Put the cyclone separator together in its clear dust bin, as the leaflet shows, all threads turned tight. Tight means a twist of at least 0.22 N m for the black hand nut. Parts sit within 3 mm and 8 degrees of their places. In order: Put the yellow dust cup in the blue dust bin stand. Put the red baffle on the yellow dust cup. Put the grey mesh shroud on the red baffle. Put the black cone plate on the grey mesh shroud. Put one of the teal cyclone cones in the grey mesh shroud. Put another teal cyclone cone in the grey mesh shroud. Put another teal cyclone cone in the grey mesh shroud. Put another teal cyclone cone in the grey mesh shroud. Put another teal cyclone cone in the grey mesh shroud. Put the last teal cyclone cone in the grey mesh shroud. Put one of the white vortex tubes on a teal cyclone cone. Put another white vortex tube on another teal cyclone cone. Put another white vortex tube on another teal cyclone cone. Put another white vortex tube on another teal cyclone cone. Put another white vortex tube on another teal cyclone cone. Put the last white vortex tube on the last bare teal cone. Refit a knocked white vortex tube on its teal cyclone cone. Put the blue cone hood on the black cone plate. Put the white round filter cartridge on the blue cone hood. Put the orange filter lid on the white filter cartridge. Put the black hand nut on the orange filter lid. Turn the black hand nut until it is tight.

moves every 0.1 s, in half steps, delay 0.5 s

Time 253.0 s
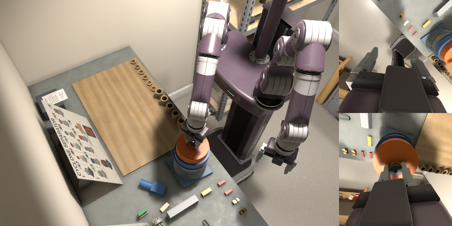C555 R527769402500600501426499567034e540671456 L596749369500600500410500544094e601639414

R499498502500606500500
R499498502500606500500
R499498502500608500500
R501498502500606500500
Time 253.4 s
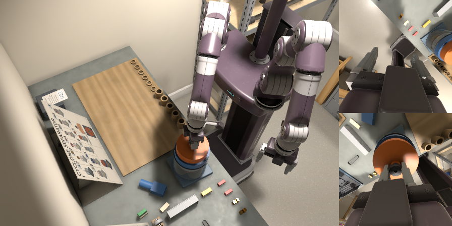C555 R527769401500600501494499600034e540671457 L596749369500600500410500544094e601639414

R501498502500606500500
R501498502500598500500
R501498502500562500500
hold
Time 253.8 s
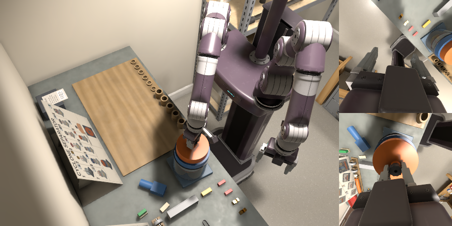C555 R527769401500600500567500575034e540671457 L596749369500600500410500544094e601639414

hold
hold
R501498502500500500516
hold
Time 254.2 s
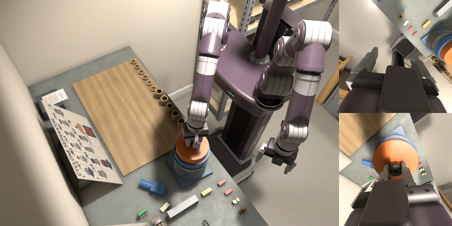C555 R527769401500600500600500507034e540671457 L596749369500600500410500544094e601639414

hold
hold
R501498504500476500500
R499498504500434500500
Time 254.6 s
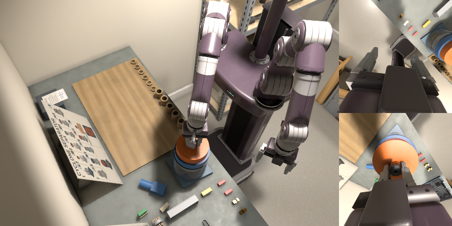C555 R527769401500600500600500497034e540671457 L596749369500600500410500544094e601639414

R499498502500402500500
R499498502500392500500
R499498502500390500500
R499498502500390500500
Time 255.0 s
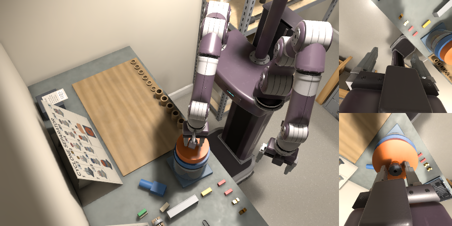C555 R527769401500600500600500499050e540671457 L596749369500600500410500544094e601639414

R499500502500392500500
R499500502500392500500
R501498502498390499500
R501498502498392499500
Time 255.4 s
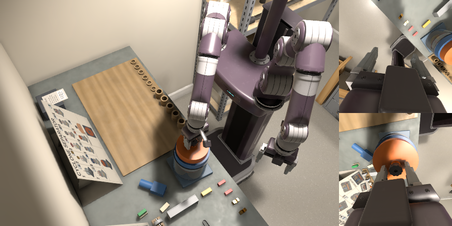C555 R527769401500600501577500564050e540671457 L596749369500600500410500544094e601639414

R501498502500392500500
R501498502500390500500
R502498501500390500500
R501498502499392502500
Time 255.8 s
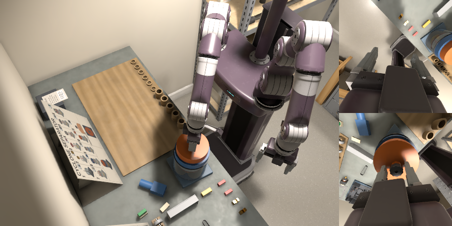C555 R526769401500600501507499600050e540671456 L596749369500600500410500544094e601639414

R501498502499390502500
R501498502500390500500
R501498502500390500500
R501498502499390502500
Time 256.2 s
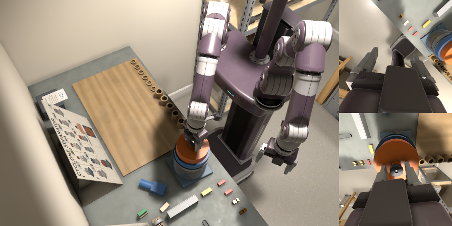C555 R527769401501600500432500574050e540671456 L596749369500600500410500544094e601639414

R501498504499390502500
R503498505500392500500
R501498504500392500500
R501498502500392500500
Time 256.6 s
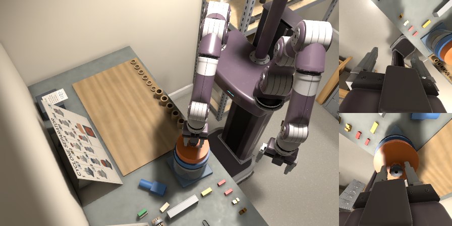C555 R527769401500600500400500502050e540671456 L596749369500600500410500544094e601639414

R501498502499390502500
R501498504499390502500
R501498504500392500500
R501498504500392500500
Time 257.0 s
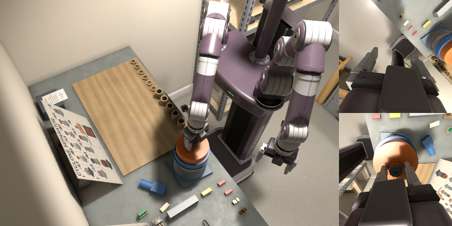C555 R527769401500600500429500429050e540671456 L596749369500600500410500544094e601639414

R499498504500390500500
R499498504500392500500
R501498504498416499500
R501498502498458499500
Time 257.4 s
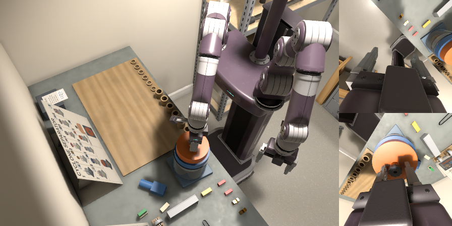C555 R527769401500600500502500400050e540671456 L596749369500600500410500544094e601639414

hold
hold
R501498504500500500460
R501498504500500500460
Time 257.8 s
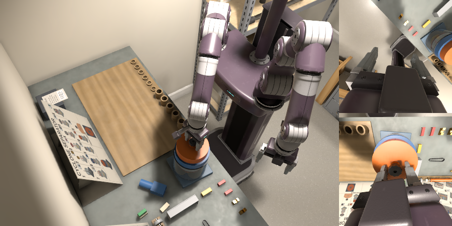C555 R527769401500600501572501431050e540671456 L596749369500600500410500544094e601639414

R499498502500500500461
R502498501
R502498501500524500500
R502498501500566500500
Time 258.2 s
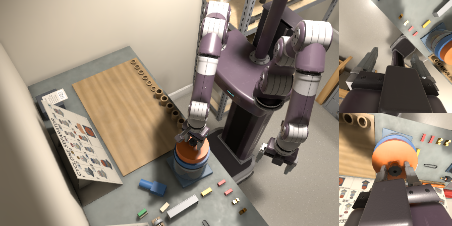C555 R527769401500600500579500439050e540671457 L596749369500600500410500544094e601639414

R502498499500596500500
R502498499500606500500
R502498499500608500500
R502498499500608500500
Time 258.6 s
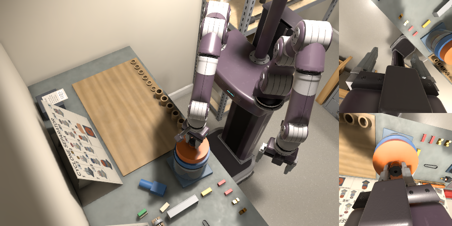C555 R527769402500600501578500438034e540671457 L596749369500600500410500544094e601639414

R502498499500608500500
R502498499500606500500
R502498499500608500500
R502498499500608500500
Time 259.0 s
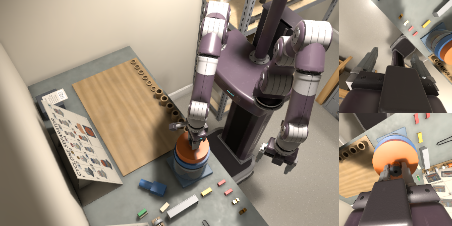C555 R527769402500600500522500402034e540671457 L596749369500600500410500544094e601639414

R501498498500608500500
R501498498500608500500
R501498498500606500500
R501498498500608500500
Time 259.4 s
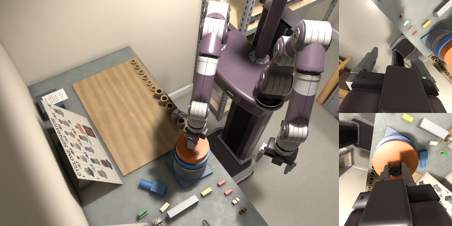C555 R527769401500600501447500416034e540671456 L596749369500600500410500544094e601639414

R501498498500608500500
R500498500500608500500
R500498500500608500500
R500498500500608500500
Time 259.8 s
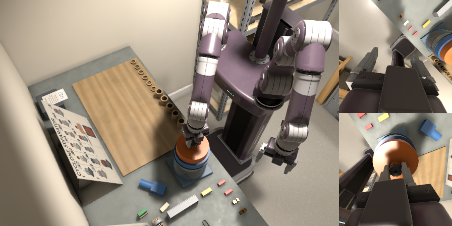C555 R527769401500600501402500478034e540671456 L596749369500600500410500544094e601639414

R500498500500608500500
R500500500500608500500
R500500500500608500500
R502500501500610500500
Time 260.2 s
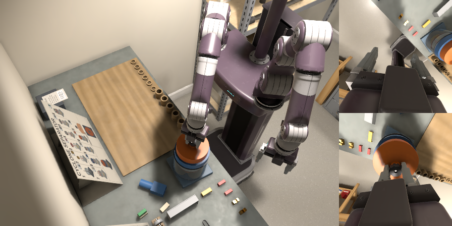C555 R527769401500600501415500553034e540671456 L596749369500600500410500544094e601639414

R502500501500598500500
R502498501500578500500
R502498501500562500500
R502498501500560500500
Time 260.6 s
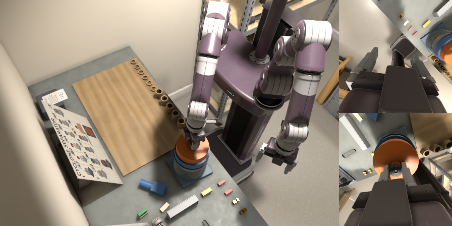C555 R526769401500600500478500598034e540671456 L596749369500600500410500544094e601639414

R502498501500560500500
R502498501500560500500
R502498501500548500500
hold
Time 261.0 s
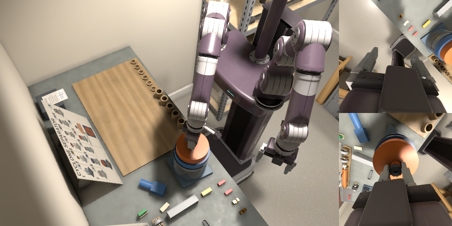C555 R526769402500600500540500591034e540671457 L596749369500600500410500544094e601639414

R502498501498510499500
hold
hold
R502498501498522499500
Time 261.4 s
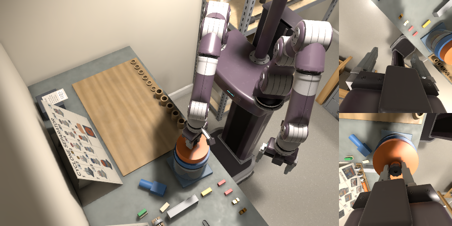C555 R526769402500600501573500568034e540671457 L596749369500600500410500544094e601639414

R502498501500536500500
R502498501500530500500
hold
hold
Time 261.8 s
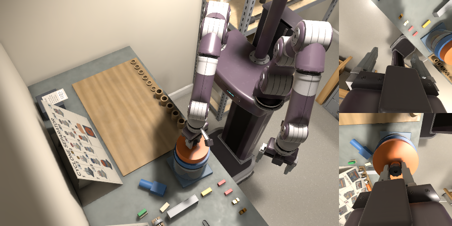C555 R527769402500600501577500564034e540671457 L596749369500600500410500544094e601639414

R502498501498506499522
hold
hold
hold
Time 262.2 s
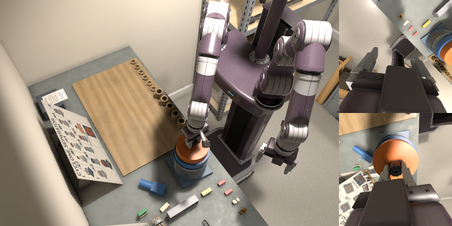C555 R527769402500600501585500552034e540671456 L596749369500600500410500544094e601639414

R499496504
R499480504
R501462504
R506446516
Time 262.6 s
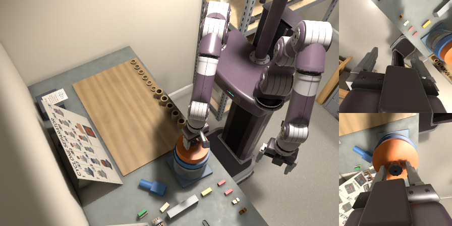C555 R527769401500600500586500550056e540671457 L596749369500600500410500544094e601639414

R510442534
R516456564
R522474589
R524488597
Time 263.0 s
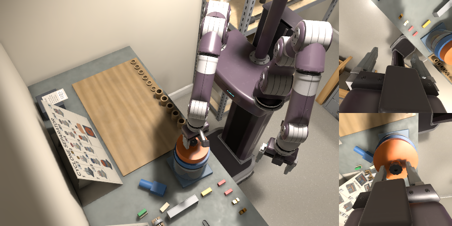C555 R527766401500600500587500550056e540670457 L596749369500600500410500544094e601639414

R522494590
R517496569
R511498544
R505498522
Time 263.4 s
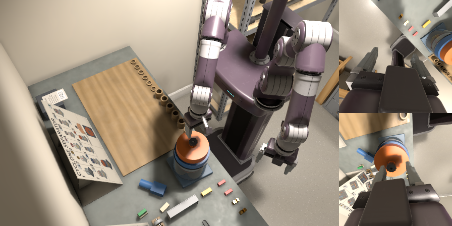C555 R529757410500600499587500550056e542660465 L596749369500600500410500544094e601639414

hold
hold
hold
R501500504
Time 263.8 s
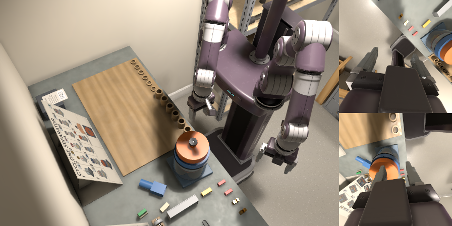C555 R533755427500600499587501550056e545652477 L596749369500600500410500544094e601639414

hold
hold
hold
hold
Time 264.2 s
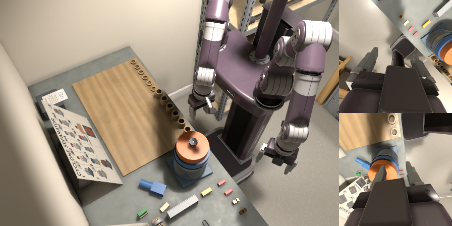C555 R533755428500600500587500550056e545651479 L596749369500600500410500544094e601639414

hold
hold
hold
hold
hold
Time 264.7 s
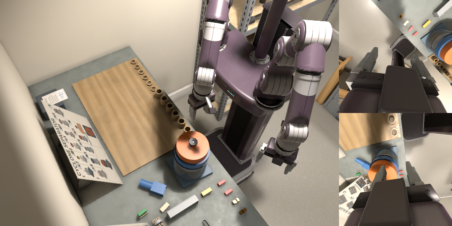C555 R533755428500600500587500550056e545651479 L596749369500600500410500544094e601639414

hold
hold
hold
hold
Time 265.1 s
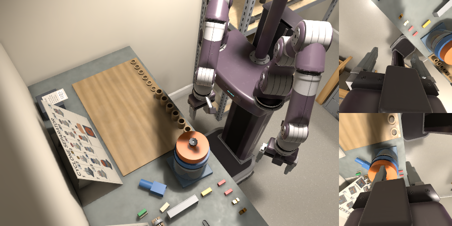C555 R533755428500600500587500550056e545651479 L596749369500600500410500544094e601639414

done
